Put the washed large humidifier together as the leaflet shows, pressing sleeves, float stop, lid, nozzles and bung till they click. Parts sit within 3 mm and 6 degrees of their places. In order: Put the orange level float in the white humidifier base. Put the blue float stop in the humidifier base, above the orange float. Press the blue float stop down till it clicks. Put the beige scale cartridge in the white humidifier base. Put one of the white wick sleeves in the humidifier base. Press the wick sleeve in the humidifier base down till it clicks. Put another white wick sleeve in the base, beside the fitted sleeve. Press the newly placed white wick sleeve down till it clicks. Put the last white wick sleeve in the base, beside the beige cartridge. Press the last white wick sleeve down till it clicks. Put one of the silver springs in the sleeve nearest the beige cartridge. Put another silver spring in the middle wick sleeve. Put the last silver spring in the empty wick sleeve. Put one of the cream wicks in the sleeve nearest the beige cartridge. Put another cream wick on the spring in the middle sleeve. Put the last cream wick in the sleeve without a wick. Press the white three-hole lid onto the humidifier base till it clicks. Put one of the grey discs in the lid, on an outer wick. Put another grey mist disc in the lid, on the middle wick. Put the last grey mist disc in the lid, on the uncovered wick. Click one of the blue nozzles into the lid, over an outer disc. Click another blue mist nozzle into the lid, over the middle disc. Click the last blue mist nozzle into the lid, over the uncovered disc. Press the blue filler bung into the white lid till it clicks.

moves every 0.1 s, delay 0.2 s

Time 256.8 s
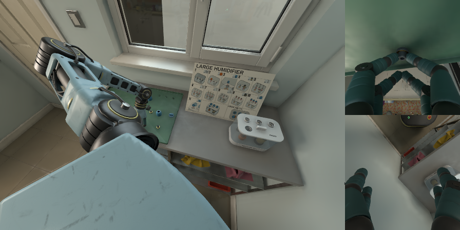C552 R605565245500600500442500581112t519434631i519566631m481566631r481434631e593511169 L446640336471585456583500444009t519512630i519487631m481493631r481505631e420538328 E554552

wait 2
L500490498
L500479499
L503466503e490490487
L506456508
L510447514
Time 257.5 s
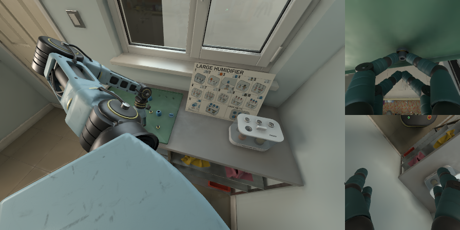C552 R605565245500600500442500581112t519434631i519566631m481566631r481434631e593511169 L447638336471585456583500444008t519512630i519487631m481493631r481505631e420537327 E554552

L514441517
L521439518
L530441516499499501500
L542451510499493501500
L553463504499485501500
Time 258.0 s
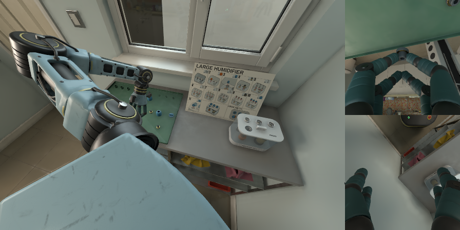C552 R605565245500600500442500581112t519434631i519566631m481566631r481434631e593511169 L451617342471585457583500444008t519512630i519487631m481493631r481505631e416533322 E554552

L561477497499479500500
L565487493499476500500
L567494490499475500500
L568497489500475499500
L569498489500475499500
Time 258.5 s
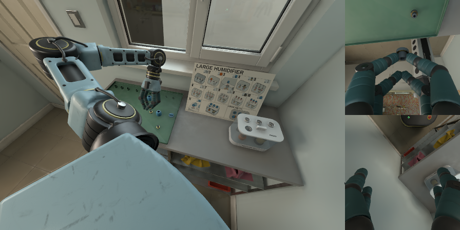C552 R605565245500600500442500581112t519434631i519566631m481566631r481434631e593511169 L472602344479585451592500461008t519512630i519487631m481493631r481505631e422538329 E554552

L569498489500475499500
L569498489500474499500
L569498488500474499500
L568498488500474499500
L568498489500474499500
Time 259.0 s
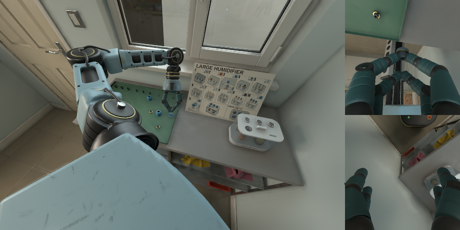C552 R605565245500600500442500581112t519434631i519566631m481566631r481434631e593511169 L501601340497585447600501495008t519512630i519487631m481493631r481505631e432548338 E554552

L569498489500474499500
L569498489500474499500e538516512
L569498489500474499500
L569497490500474499500
L568497490500474499500
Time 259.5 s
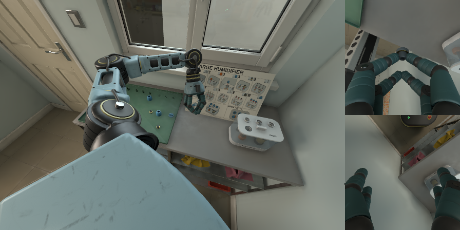C552 R604565245500600500442500581112t519434631i519566631m481566631r481434631e593511169 L529601336516585449595501531008t519512630i519487631m481493631r481505631e447557344 E554552

L568497490500474499500
L568498490501474499500
L568498489501475499500
L569498490501474498500
L568498490501474498500
